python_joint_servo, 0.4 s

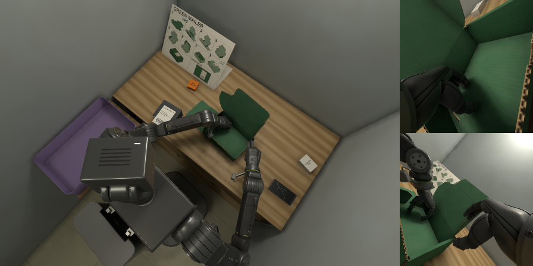R joints -1 35 -18 121 42 -35 -8, 482 -126 185, 45 33 -83, 67 49 56, 51, tips 13 8 104, 20 71 106, 6 71 106, -8 34 56, -18 33 50. L joints 20 14 -35 86 23 -59 -3, 526 57 35, 2 2 -100, -82 57 0, 42, tips 14 -14 104, 19 -69 105, 5 -66 105, -9 -34 55, -18 -33 49. Torso joints 804. Base. Camera 131 -141 1223, 23 22 -95, 70 -72 1
right.servo_j([-0.019, 0.609, -0.309, 2.112, 0.726, -0.602, -0.140])
right.gripper.move(0.051)
right.move_thumb(0.013, 0.008, 0.104)
right.move_index(0.020, 0.071, 0.106)
right.move_middle(0.006, 0.071, 0.106)
right.move_ring(-0.008, 0.034, 0.056)
right.move_little(-0.018, 0.033, 0.050)
left.servo_j([0.357, 0.237, -0.602, 1.503, 0.395, -1.025, -0.050])
left.gripper.move(0.042)
left.move_thumb(0.014, -0.014, 0.104)
left.move_index(0.019, -0.069, 0.105)
left.move_middle(0.005, -0.066, 0.105)
left.move_ring(-0.009, -0.034, 0.055)
left.move_little(-0.018, -0.033, 0.049)
torso.move(0.804)
base.move(0.000, 0.000, 0.000)

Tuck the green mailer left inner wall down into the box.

right.servo_j([0.149, 0.480, -0.454, 2.070, 0.598, -0.896, -0.079])
right.gripper.move(0.081)
right.move_thumb(0.013, -0.010, 0.104)
right.move_index(0.020, 0.089, 0.104)
right.move_middle(0.005, 0.088, 0.106)
right.move_little(-0.018, 0.033, 0.049)
left.servo_j([0.356, 0.379, -0.568, 1.774, 0.630, -1.154, -0.161])
left.gripper.move(0.044)
left.move_thumb(0.013, -0.011, 0.104)
left.move_index(0.020, -0.068, 0.105)
left.move_middle(0.005, -0.069, 0.105)
left.move_ring(-0.009, -0.034, 0.056)
left.move_little(-0.018, -0.033, 0.050)
